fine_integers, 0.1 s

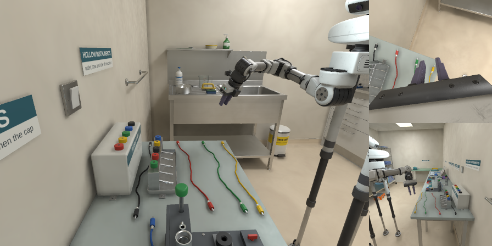R 705 -96 1053, 36 -32 -88, -68 -74 0, 26. Base. Camera 695 986 1325, 19 -92 -35, -98 -21 1
70454,-9616,105314,26842,-10484,6896,2600,0,0,0

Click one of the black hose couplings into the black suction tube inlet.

70467,-9585,105302,26837,-10483,6880,2600,1151,2386,305
